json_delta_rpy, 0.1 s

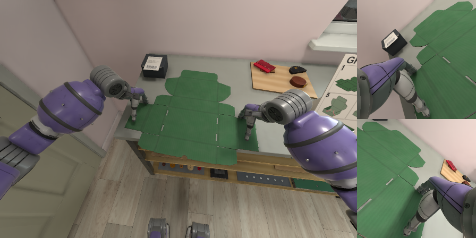R 474 -230 823, -16 0 -99, 99 -5 -16, 96, tips 15 -12 123, 21 106 124, 4 104 125, -13 107 122. L 518 210 824, -16 3 -99, -98 15 16, 96, tips 15 12 123, 23 -105 124, 7 -106 126, -10 -40 66. Base. Head 5 55. Camera 161 6 1291, 57 5 -82, 9 -100 0

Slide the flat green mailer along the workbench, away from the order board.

{"right": {"position": {"x": -5.6, "y": 5.2, "z": 0.0}, "rotation": {"roll": -0.1, "pitch": 0.0, "yaw": 0.6}}, "left": {"position": {"x": -10.3, "y": 5.6, "z": -0.1}, "rotation": {"roll": -0.2, "pitch": -0.1, "yaw": 0.4}, "index": {"index_x": 1.0, "index_y": 0.3, "index_z": 0.2}}}
